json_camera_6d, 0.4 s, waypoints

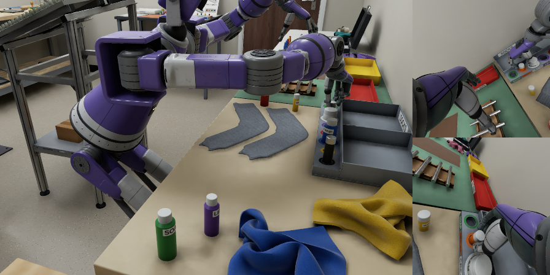R 419 -115 1112, 0 89 45, 78 -28 56, 33, tips 15 23 124, 23 70 125, 6 70 125, -10 40 65. L 334 -363 1241, 0 90 45, -97 -12 23, 96, tips 15 12 123, 21 -106 124, 4 -106 125, -12 -107 122. Base. Camera 455, 0 -89 -45
{"right": {"position": [0.419, -0.115, 1.112], "rotation": [-0.630, -0.346, 0.696, 0.777, -0.282, 0.563], "gripper": 0.033, "thumb": [0.015, 0.023, 0.124], "index": [0.023, 0.070, 0.125], "middle": [0.006, 0.070, 0.125], "ring": [-0.010, 0.040, 0.065]}, "left": {"position": [0.334, -0.363, 1.241], "rotation": [-0.259, 0.430, -0.865, -0.966, -0.117, 0.231], "gripper": 0.096, "thumb": [0.015, 0.012, 0.123], "index": [0.021, -0.106, 0.124], "middle": [0.004, -0.106, 0.125], "ring": [-0.012, -0.107, 0.122]}, "base": [0.000, 0.000, 0.000]}

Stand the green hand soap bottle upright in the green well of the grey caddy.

{"right": {"position": [0.413, -0.163, 1.081], "rotation": [-0.623, -0.342, 0.703, 0.782, -0.275, 0.559], "gripper": 0.044, "thumb": [0.015, 0.017, 0.124], "index": [0.023, 0.076, 0.125], "middle": [0.006, 0.076, 0.125], "ring": [-0.010, 0.040, 0.066]}, "left": {"position": [0.334, -0.363, 1.241], "rotation": [-0.259, 0.430, -0.865, -0.966, -0.117, 0.231], "gripper": 0.096, "thumb": [0.015, 0.012, 0.123], "index": [0.021, -0.106, 0.124], "middle": [0.004, -0.106, 0.125], "ring": [-0.012, -0.107, 0.122]}, "base": [0.000, 0.000, 0.000]}
